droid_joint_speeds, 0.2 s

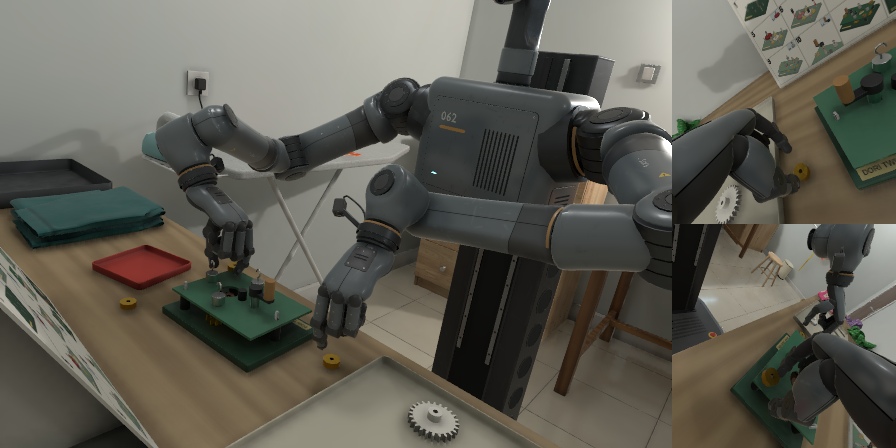R joints 32 47 -20 102 94 -93 -70, 528 -180 70, 9 6 -99, -34 94 3, 16, tips 17 24 124, 26 70 125, 6 44 75, -13 40 66. L joints 65 53 -85 130 34 -94 115, 485 69 55, 0 0 -100, -94 -35 0, 17, tips 17 -23 124, 26 -70 125, 6 -44 74, -13 -40 67. Torso joints 599. Camera 917 499 426, -65 -69 -32, -75 65 13

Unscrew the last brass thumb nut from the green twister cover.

[-0.32, 0.21, 0.14, 0.42, 0.10, 0.06, 0.09, 0.83, 0.000, 0.000, 0.000, 0.000, 0.000, 0.000, 0.000, 0.000, 0.000, 0.000, 0.000, 0.000, 0.00, 0.01, 0.00, -0.02, 0.01, 0.02, -0.02, 0.82, 0.000, 0.000, 0.000, 0.000, 0.000, 0.000, 0.000, 0.000, 0.000, 0.000, 0.000, 0.000, -0.002]
